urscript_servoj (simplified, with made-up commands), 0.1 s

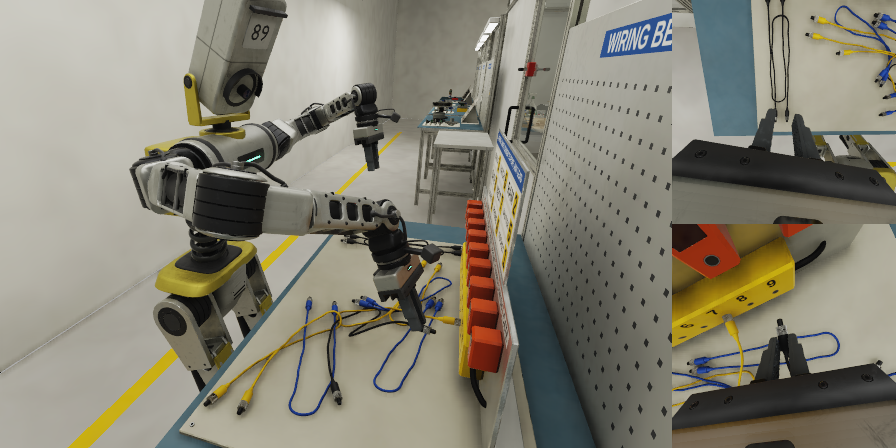R joints 100 36 -114 101 68 -67 85, 529 -167 97, 42 -9 -90, -21 -98 0, 13. L joints 147 86 -121 126 -76 99 -151, 331 340 261, 19 -4 -98, -21 -98 0, 24. Torso joints 443. Base. Camera 553 -764 530, -27 88 -38, 95 30 0
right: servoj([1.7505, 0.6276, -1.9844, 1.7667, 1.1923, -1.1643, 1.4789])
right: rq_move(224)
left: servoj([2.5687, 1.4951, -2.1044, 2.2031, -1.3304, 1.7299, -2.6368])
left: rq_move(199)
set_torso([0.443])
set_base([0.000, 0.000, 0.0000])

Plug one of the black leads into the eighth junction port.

right: servoj([1.7108, 0.5645, -1.9799, 1.6442, 1.2225, -1.0446, 1.2490])
right: rq_move(255)
left: servoj([2.5692, 1.4945, -2.1040, 2.2026, -1.3296, 1.7302, -2.6367])
set_base([0.000, 0.000, 0.0003])
